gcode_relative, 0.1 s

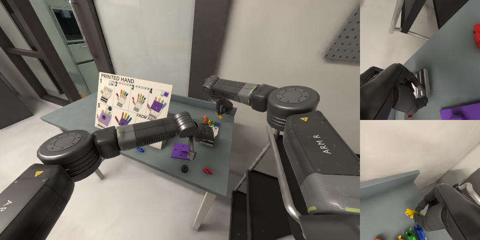R 654 -408 63, 12 -1 -99, -7 -100 0, 0, tips 15 39 124, 17 55 126, 6 44 67, -10 40 60, -21 40 54. L 508 -233 26, 48 -7 -87, 12 99 -1, 6, tips 15 -32 125, 15 -62 125, 6 -44 74, -10 -40 66, -21 -40 60. Base. Head -14 32. Camera 142 -23 471, 76 -20 -62, -24 -97 3

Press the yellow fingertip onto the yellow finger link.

T1 G91 G1 X7.0 Y11.4 Z0.3 A-0.2 B0.1 C8.8 S0.0
T1 M100 (ring) 0.2 0.4 -1.0
T1 M100 (little) -0.2 0.6 -1.1
T2 G91 G1 X0.0 Y0.0 Z0.0 A0.0 B0.0 C0.0 S6.3
